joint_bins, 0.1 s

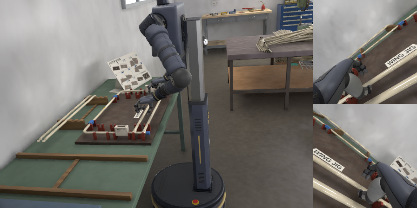R joints -45 35 -40 120 -75 -47 93, 210 -160 897, 34 1 -94, 94 2 34, 39, tips 15 19 124, 24 73 126, 6 74 125, -10 40 66, -22 39 59. L joints -40 38 -48 119 -74 -56 96, 203 159 895, 34 1 -94, -94 -2 -34, 38, tips 15 -21 124, 23 -73 125, 6 -73 125, -10 -40 66, -21 -39 60. Torso joints 896. Base. Camera -301 1628 1562, 25 -89 -37, -97 -23 -11

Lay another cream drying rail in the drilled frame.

144 126 128 130 152 126 109 104 128 128 128 128 128 128 128 128 128 128 128 128 128 128 128 137 131 133 133 146 130 117 101 128 128 128 128 128 128 128 128 128 128 128 128 128 128 128 128 128 128 128
